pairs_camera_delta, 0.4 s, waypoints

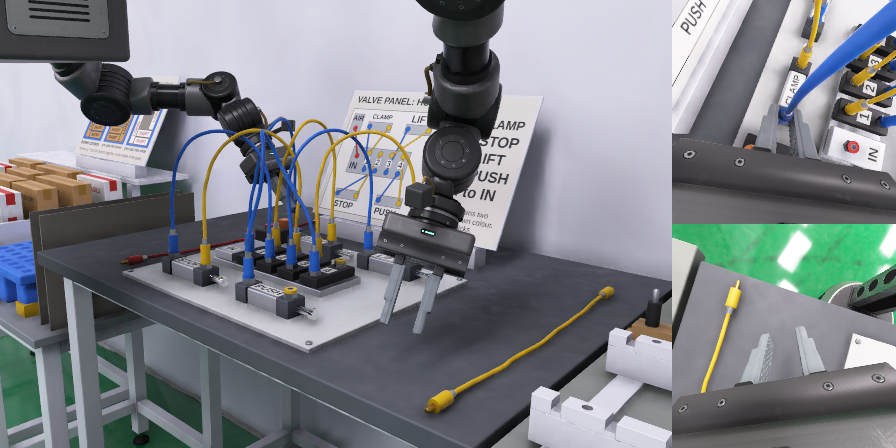R 80 115 760, -31 93 -19, -94 -27 19, 29. L -86 -41 1272, 53 83 -14, -57 23 -79, 15. Camera 345, 1 -97 -23

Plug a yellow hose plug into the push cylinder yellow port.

R: position x=+45 y=+10 z=-47 rotation rx=-21.1 ry=+9.0 rz=-1.5 | L: position x=+7 y=+8 z=-7 rotation rx=-3.5 ry=-1.8 rz=-1.4 grip=-15
